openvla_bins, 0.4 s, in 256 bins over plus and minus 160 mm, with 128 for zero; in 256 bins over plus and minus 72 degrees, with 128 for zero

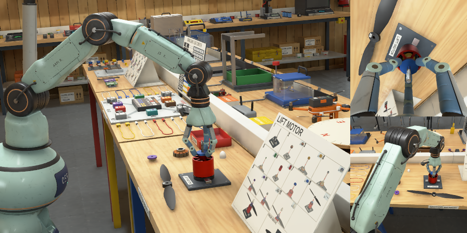R 88 110 1806, 5 97 25, 98 -9 15, 36, tips 0 -26 147, 23 13 147, -22 13 146. Base. Camera 662, -6 -97 -25

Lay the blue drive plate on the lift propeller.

126 87 117 128 128 128 37 128 129 127 126 127 127 129 127 128 128 128 128
